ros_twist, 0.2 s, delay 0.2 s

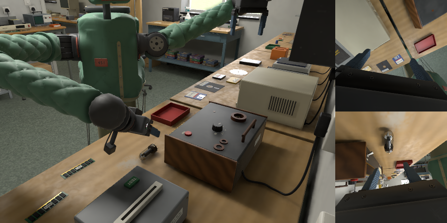R 747 124 960, -56 50 -66, -59 -80 -9, 66. L 473 561 1218, 0 0 -100, 0 -100 0, 110. Camera 1396 63 1365, -87 17 -46, 18 98 2

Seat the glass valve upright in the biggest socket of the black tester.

right_twist: {linear: {x: -0.001, y: 0.003, z: -0.030}, angular: {x: 0.01, y: 0.22, z: -0.32}}
right_gripper: {position: 0.066}
left_twist: {linear: {x: 0.000, y: 0.000, z: 0.000}, angular: {x: 0.00, y: 0.00, z: 0.00}}
left_gripper: {position: 0.110}
